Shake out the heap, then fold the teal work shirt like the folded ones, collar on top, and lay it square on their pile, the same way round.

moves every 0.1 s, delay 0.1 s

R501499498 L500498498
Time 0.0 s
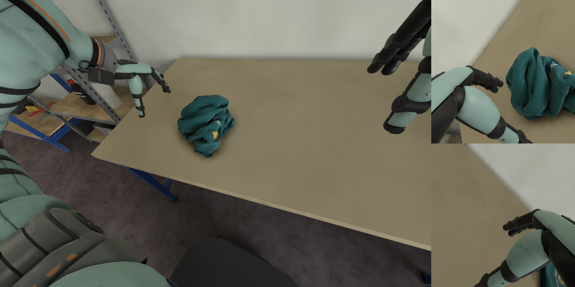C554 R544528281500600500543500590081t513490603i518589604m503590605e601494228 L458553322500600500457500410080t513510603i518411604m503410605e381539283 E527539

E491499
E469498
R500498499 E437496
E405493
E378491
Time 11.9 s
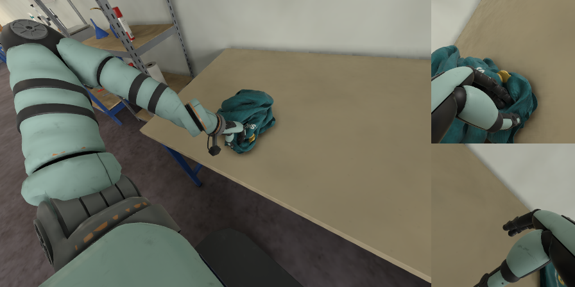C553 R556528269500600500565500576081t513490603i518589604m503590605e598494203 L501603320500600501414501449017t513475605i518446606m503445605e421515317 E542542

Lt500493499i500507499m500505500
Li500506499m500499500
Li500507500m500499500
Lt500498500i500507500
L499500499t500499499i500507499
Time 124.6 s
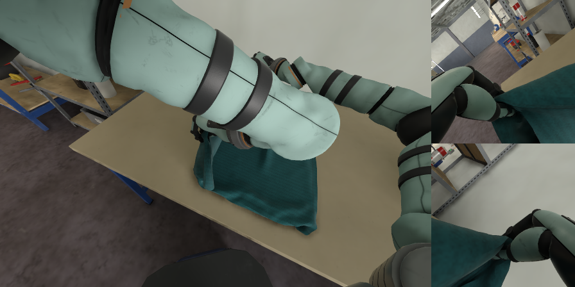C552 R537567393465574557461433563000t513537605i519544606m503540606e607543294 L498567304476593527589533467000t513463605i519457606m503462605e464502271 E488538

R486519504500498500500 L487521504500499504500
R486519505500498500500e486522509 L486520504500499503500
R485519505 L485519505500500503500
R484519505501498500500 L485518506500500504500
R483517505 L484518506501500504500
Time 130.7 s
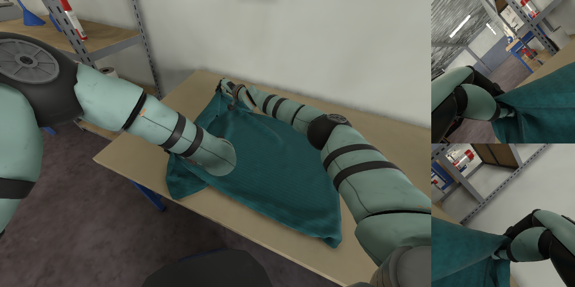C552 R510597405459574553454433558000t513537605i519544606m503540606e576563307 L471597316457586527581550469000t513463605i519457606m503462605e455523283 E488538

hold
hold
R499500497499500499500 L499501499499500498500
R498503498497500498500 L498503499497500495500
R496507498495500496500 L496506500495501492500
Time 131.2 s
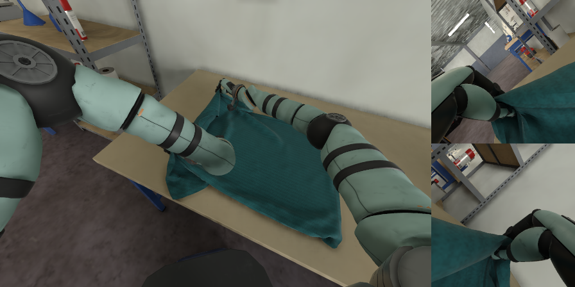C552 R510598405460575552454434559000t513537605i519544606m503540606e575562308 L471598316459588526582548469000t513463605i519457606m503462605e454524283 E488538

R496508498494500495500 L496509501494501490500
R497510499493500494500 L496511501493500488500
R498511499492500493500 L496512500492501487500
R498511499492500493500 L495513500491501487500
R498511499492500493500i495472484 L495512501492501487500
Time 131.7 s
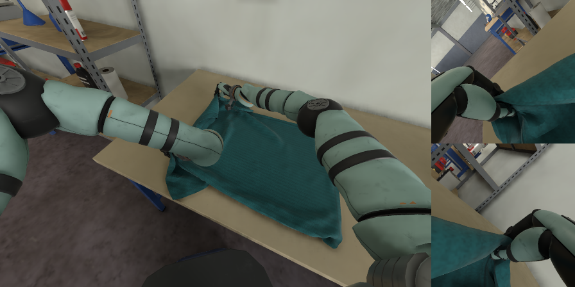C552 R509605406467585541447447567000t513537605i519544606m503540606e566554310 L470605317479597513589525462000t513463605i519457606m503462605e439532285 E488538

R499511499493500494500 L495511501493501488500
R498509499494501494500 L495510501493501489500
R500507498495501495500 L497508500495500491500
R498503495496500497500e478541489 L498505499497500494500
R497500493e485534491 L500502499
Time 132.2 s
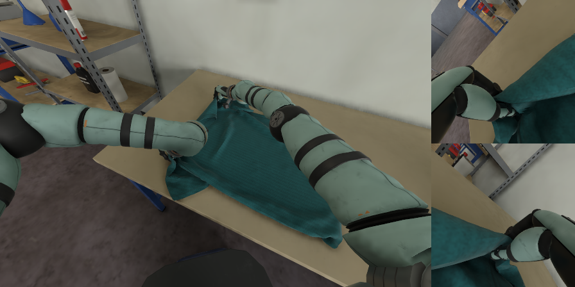C552 R509611407476592531443461572000t513537605i519544606m503540606e550559309 L469611317498600501592502460000t513463605i519457606m503462605e426543284 E488538

L500499499499500499500
L500498499
hold
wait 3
L501499499
hold
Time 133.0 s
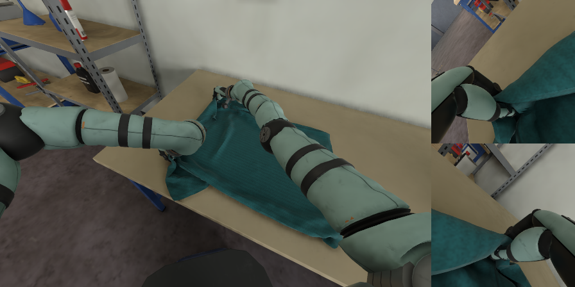C552 R508612406476593530443462573000t513537605i519544606m503540606e546567306 L468611317500600500592500460000t513463605i519457606m503462605e424544283 E488538

hold
L500498499
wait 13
Rt504535481i496475487m501490493 Lt504468481i495524486m501509493
Rt502515493i498491495m500503498 Lt502487493i498508496m500496499
Rt500488499i499513500m500521501 Lt500513500i500487500m500482501
Rt500477500i500520499m500523501 Lt500522500i499479500m500476500
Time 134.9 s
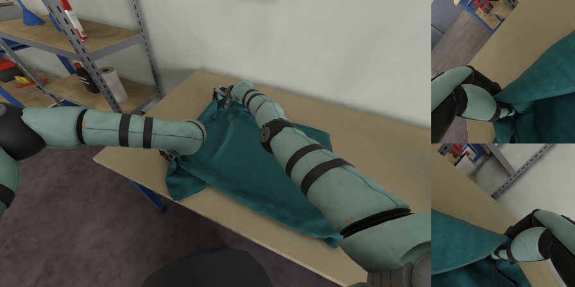C552 R508611406476593530443462573000t513537605i519546606m503543605e546567306 L469611318500600500592500460000t513463604i519455606m503459605e424545283 E488538

Rt500473499i498521498m501519499 Lt499528500i499480499m501478500
Rt500481500i499514499m500511499 Lt499519500i498485499m500485499
Rt500492499i499505500m500505499 Lt500508500i499494500m500493500
Rm500502500 Lt500501500i499499500m500498500
Rt499498500i500499500 Li500501500
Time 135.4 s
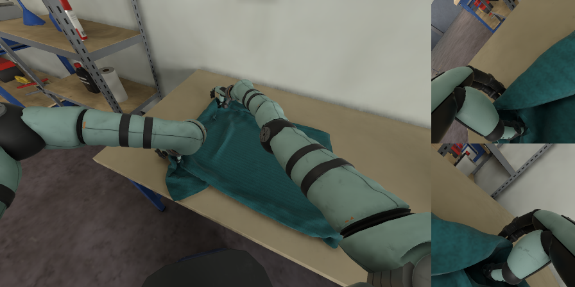C552 R508611406477593530443462573040t513514604i517567605m503566605e546567306 L469611318500600500592500460042t513488605i518433606m503434605e424545283 E488538

hold
Rt499498500
hold
Rt500498500
hold
Rt500498501
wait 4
Rt499497500
B501501500
hold
Rt500497500 B501501500
B501502500
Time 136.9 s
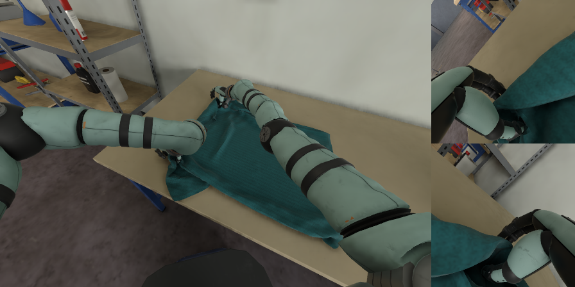C552 R508611406477593530443462573041t512512605i517566605m504566605e546567307 L469611318500600500592500460040t513487604i518435605m504434605e425545283 E488538

hold
B501502500
Rt501499500 B502503500
Rt501500500 B502503500
B502503500
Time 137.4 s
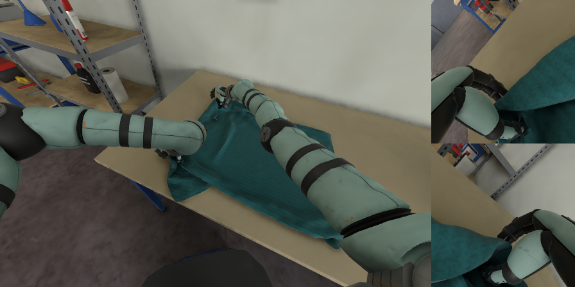C552 R508611406477593530443462573042t512511605i517566605m504566605e546567307 L469611318500600500592500460040t513487604i518435605m504434605e424545283 E488538

B503503500
Rt501500500 B503503500
B502503500
B502504500
Rt501500500 B503504500
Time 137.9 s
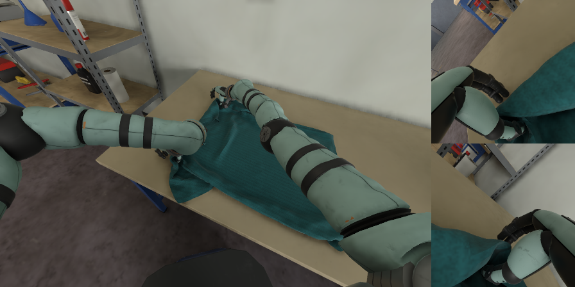C552 R508611406477593529443462573041t512512604i517566605m504566605e546567306 L469611318500600500592500460040t513487604i518435605m504434605e425545283 E488538

B503504500
B503504500
Rt501500500 B503504500
B503504500
B503504500
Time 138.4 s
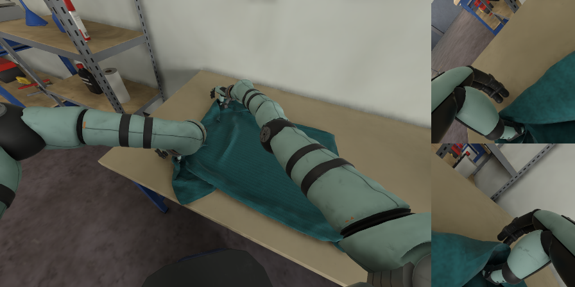C552 R508611406477593530443462573041t513513604i517566605m504566605e546567306 L469611318500600500592500460040t513487604i518435605m504434605e425545283 E488538

B504504500
B504505500
Rt501501500 B503505500
B503504500
B503504500
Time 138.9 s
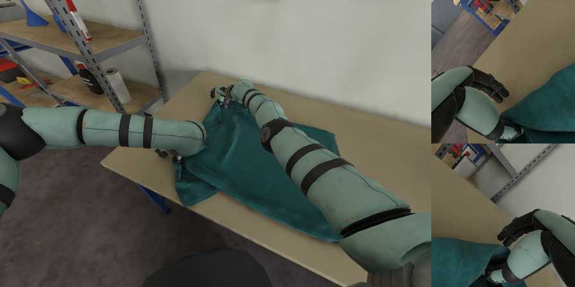C552 R508611406477593529442462573040t513513604i517566605m504566605e547567306 L469611318500600500592500460040t513487604i518435605m504434605e425545283 E488538

B503504500
B503504500
B503504500
Rt500500501 B502504500
B502503500
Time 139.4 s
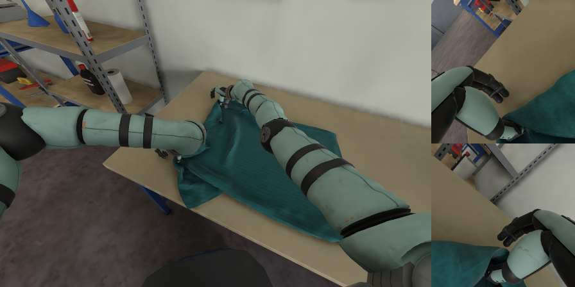C552 R508611406477593530443462573040t513513604i517566605m504566605e546567306 L469611318500600500592500460040t513487604i518435605m504434605e425545283 E488538

B503503500
B503503500
B502503500
B502503500
R500498495t501500499
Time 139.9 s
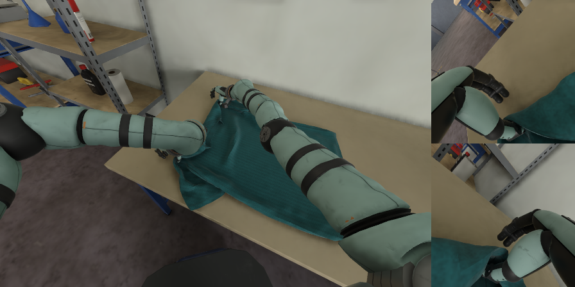C552 R508611406477593530443462573040t513513605i517566605m504566605e546567306 L469611318500600500592500460040t513487604i518435605m504434605e425545283 E488538

B501502500
B501502500
B501502500
hold
hold
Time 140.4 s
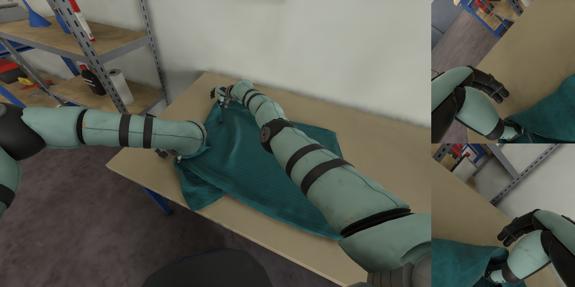C552 R508611406477593530443462573040t513513604i517566605m504566605e546567306 L469611318500600500592500460040t513487604i518435605m504434605e424545283 E488538

B501500500
hold
B501501500
Rt499500500 B501502500
B502502499
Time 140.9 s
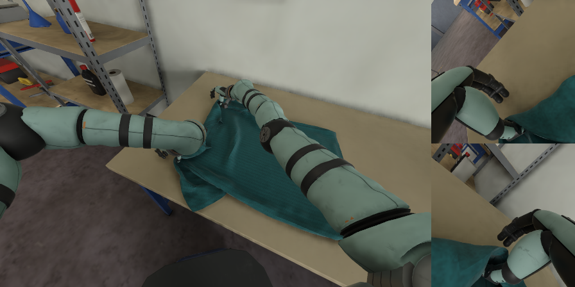C552 R507611406476593530443462573041t513513604i517566605m504566605e546567306 L469611318500600500592500460040t513487604i518435605m504434605e424545283 E488538

Rt499500501 B502503499
B502504500
B502503500
B502503500
Rt501501500
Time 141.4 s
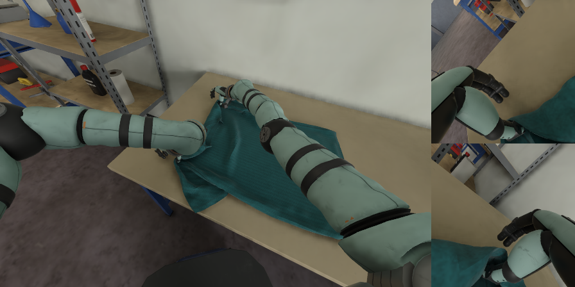C552 R508611406477593530443462573041t512512605i517566605m504566605e546567307 L469611318500600500592500460040t513487604i518435605m504434605e425545283 E488538

hold
hold
hold
R500497496 L500498499
R500493495499500501500t501500499 L499494499501500500500
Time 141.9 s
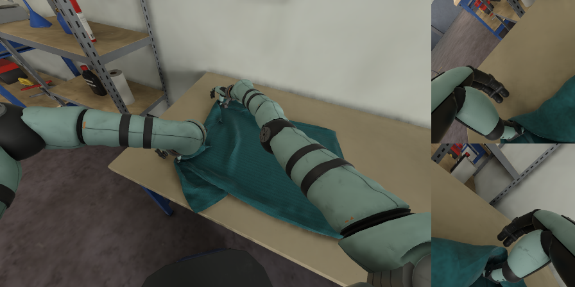C552 R507611406477593530443462573040t512514605i517566605m504566605e546567307 L469611318500600500592500460040t513487604i518435605m504434605e424545283 E488538

R500488495498500502500 L498489500502501501500
R500482495497500504500 L498483500503501502500
R501477495496500506500t500499500 L498478500504501502500
R501474495495500506500 L498475500504502502500
R501472495495500506500 L497473501504502502500
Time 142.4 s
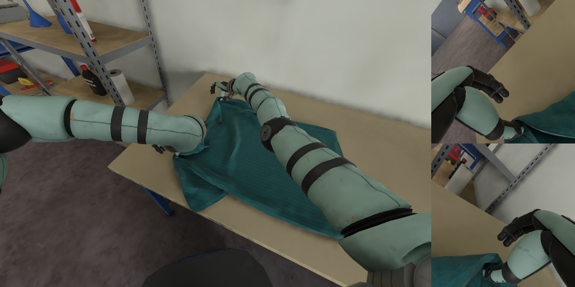C552 R507604406470592524445463575040t513513604i517566605m504566605e546566307 L468604318498600505591504458040t513487604i518435605m504434605e424539283 E488538

R500471494495500507500 L497472501505502502500
R500471493495500508500 L496472501505501502500
R500471493495500507500 L496472501505501503500
R500471494495500507500 L497472501505502503500
R501470494496500507500 L498474500504502502500
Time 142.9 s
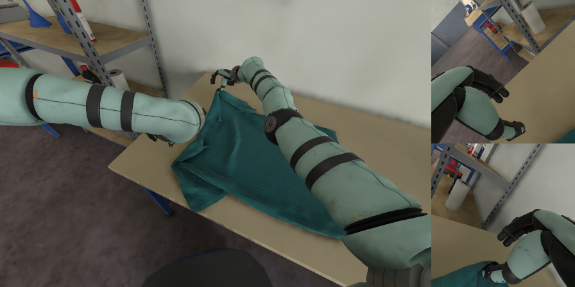C552 R507589405458590515450464579041t513512604i517566605m504566605e547561308 L466589320494599514589512456040t513487604i518435605m504434605e423528280 E488538

R500478492495500506500 L498478500504501502500
R500482494496500504500 L497482500503501502500
R500486495498500503500 L498486500502501501500
R500492494
L500497499
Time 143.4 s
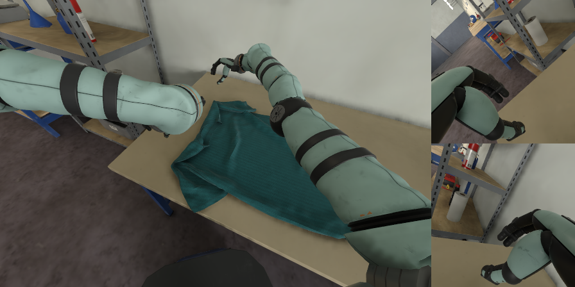C552 R506579404451587509453465581041t513512604i517566605m504566605e549554309 L465579321492598520588517455040t513487604i518435605m504434605e422520278 E488538

hold
hold
hold
R501497496500500500500
hold
B500501497
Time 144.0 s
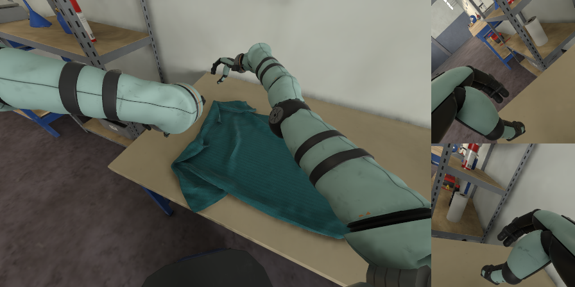C552 R507579404451586509453465581041t513512604i517566605m504566605e549554309 L465579321491598520588517455040t513487604i518435605m504434605e422520278 E488538

B501502488
B503503475
B504505462
B505507451
B506508442
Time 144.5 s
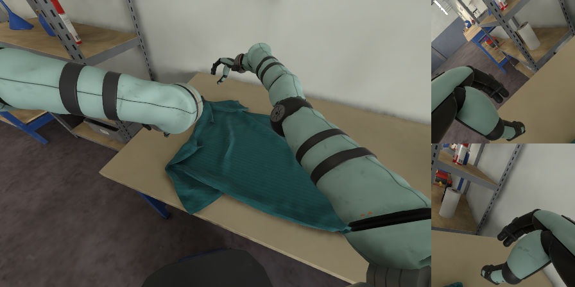C552 R507579404451587509453465581041t513512604i517566605m504566605e549554309 L465579321492598520588517455040t513487604i518435605m504434605e422520278 E488538

B507509434
B507510429
B507510426
B507510426
B507510429
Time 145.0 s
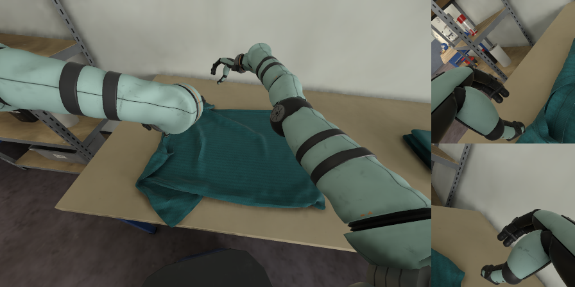C552 R507579403451587508453465581041t513512604i517566605m504566605e549554309 L465579321491598520588517455040t513487604i518435605m504434605e422520278 E488538

B507510433
B506508440
B505507450
B504506461
B503504473
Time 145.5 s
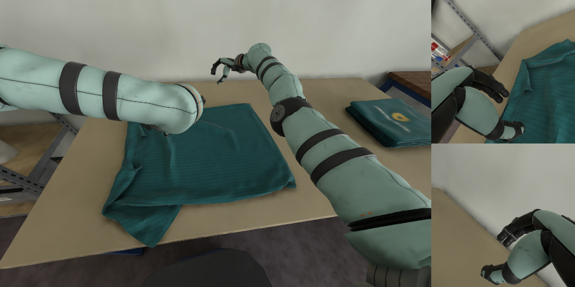C552 R507579403451587508453465581041t513512604i517566605m504566605e549554309 L465579321491598520588517455040t513487604i518435605m504434605e422520277 E488538

B502502486
hold
hold
B500500500
R500498495500500501500
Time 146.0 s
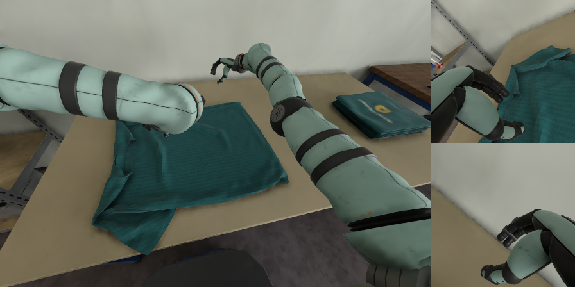C552 R507579403451587508453465581041t513512604i517566605m504566605e549554309 L465579321491598520588517455040t513487604i518435605m504434605e422520278 E488538

R500498495497501504500
R499497494494503509500
R497496492490504515500
R497495491485505521500
R497491491480507527500
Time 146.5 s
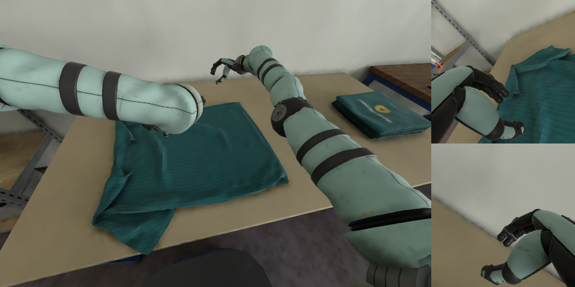C552 R505579403440580503460467586041t513512604i517566605m504566605e550554309 L465579321491598520588517455040t513487604i518435605m504434605e422520278 E488538

R499488492476508532500
R502484493472509538500
R507479495468510544500e518495502
R514474498464510548500e518494502
R522472502461509553500e518498500
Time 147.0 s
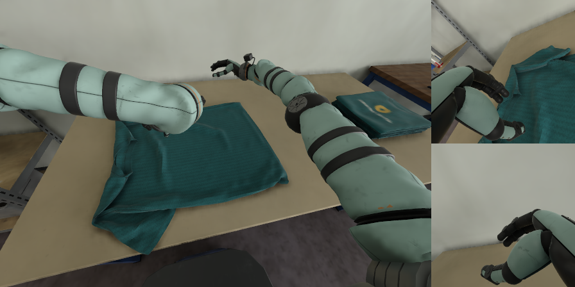C552 R505570401403522489488498599041t513512604i517566605m504566605e558551310 L465579321491598520588517455040t513487604i518435605m504434605e422520278 E488538

R530473506459508558500e519501500
R540476510458507563500e520501499
R549482512457506567500e521500498
R556491512458505571500e521499497
R559502509460504574500e521498496
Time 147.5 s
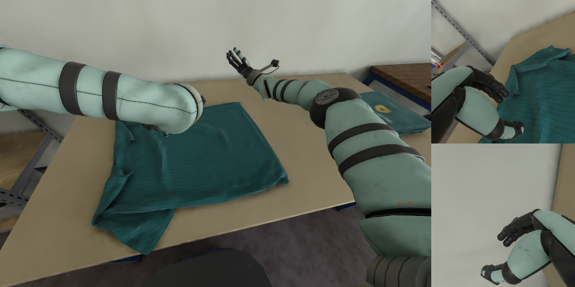C552 R525554408441424527466554577041t513512604i517566605m504566605e571547310 L465579321491598520588517455040t513487604i518435605m504434605e422520278 E488538

R558515505462503577500e522498495
R553527499464504580500e523497494
R550531492469508576500e524495492
R554523487475516562500e527490489
R559513482477521548500
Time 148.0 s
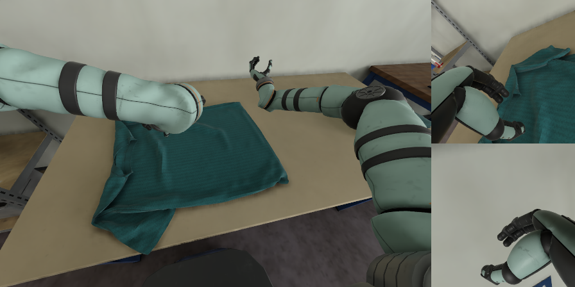C552 R560566412550463578417504555041t513512604i517566605m504566605e586543306 L465579321491598520588517455040t513487604i518435605m504434605e422520278 E488538

R553510476477521540500
R540507471477517536500
R526505467478513535500e528487479
R513500463479509534500e527489478
R502496462481505532500e525488476
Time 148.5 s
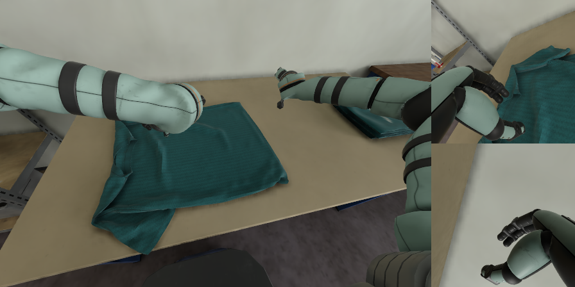C552 R585576398570547554450479584041t513513604i517566605m504566605e604535295 L465579321491598520588517455040t513487604i518435605m504434605e422520278 E488538

R493492461483503531500e521490477
R487487462485501529500
R484484463487498526500
R482480465489497523500
R482480467490497520500
